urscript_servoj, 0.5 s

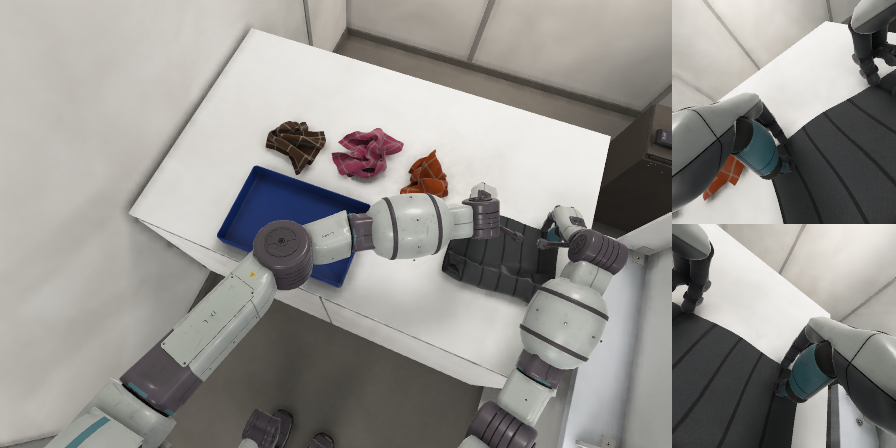R joints 77 26 -12 63 34 -72 -9, 960 -414 827, 0 0 -100, 99 13 0, 12, tips 22 35 154, 23 81 155, 9 54 93. L joints 106 -4 -87 51 43 -69 68, 932 -213 827, -1 0 -100, -100 -8 1, 12, tips 21 -35 153, 23 -81 154, 8 -54 93. Torso joints 405. Base. Camera 404 -83 1847, 30 20 -93, 45 -89 -4
servoj([1.3455, 0.4607, -0.2100, 1.1012, 0.5946, -1.2491, -0.1653]) # right
rq_move(229) # right
set_thumb([0.022, 0.035, 0.154]) # right
set_index([0.023, 0.081, 0.155]) # right
set_middle([0.009, 0.054, 0.093]) # right
servoj([1.8512, -0.0784, -1.5100, 0.8816, 0.7522, -1.1962, 1.1835]) # left
rq_move(229) # left
set_thumb([0.021, -0.035, 0.153]) # left
set_index([0.023, -0.081, 0.154]) # left
set_middle([0.008, -0.054, 0.093]) # left
set_torso([0.405])
set_base([0.000, 0.000, 0.0000])

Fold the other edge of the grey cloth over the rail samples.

servoj([1.3488, 0.4584, -0.2126, 1.0887, 0.5949, -1.2522, -0.1676]) # right
rq_move(250) # right
set_thumb([0.021, 0.043, 0.154]) # right
set_index([0.024, 0.075, 0.155]) # right
servoj([1.8487, -0.0830, -1.5100, 0.8701, 0.7564, -1.1932, 1.1768]) # left
rq_move(245) # left
set_thumb([0.021, -0.042, 0.153]) # left
set_index([0.023, -0.078, 0.154]) # left
set_base([0.000, 0.000, 0.0001])
